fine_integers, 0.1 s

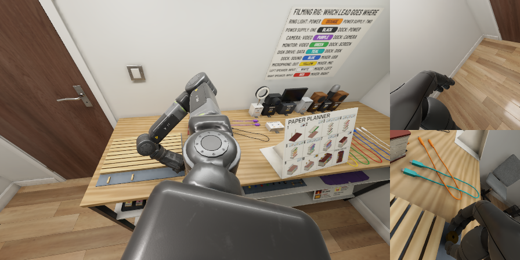R 170 -395 30, 0 0 -100, -98 -19 0, 16, tips 15 31 124, 23 61 125, 6 63 125, -10 40 59, -21 40 53. L 271 341 515, 0 0 -100, -100 0 0, 96, tips 15 12 123, 21 -106 124, 4 -106 125, -13 -107 122, -28 -104 102. Base. Head -77 44. Camera 13 -81 621, 15 -70 -69, -97 -22 1
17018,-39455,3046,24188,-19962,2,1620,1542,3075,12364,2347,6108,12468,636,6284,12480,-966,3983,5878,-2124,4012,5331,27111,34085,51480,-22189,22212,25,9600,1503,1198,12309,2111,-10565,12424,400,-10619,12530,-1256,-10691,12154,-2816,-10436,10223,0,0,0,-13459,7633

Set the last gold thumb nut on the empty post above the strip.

17043,-40374,6792,24792,-19219,13,107,1577,4227,12055,2262,5607,12371,633,5682,12276,-966,4084,5678,-2125,4112,5131,27075,34100,51488,-22190,22211,30,9600,1503,1197,12309,2111,-10565,12424,400,-10618,12530,-1256,-10691,12154,-2816,-10435,10223,-2,-5,-3,-13457,7633
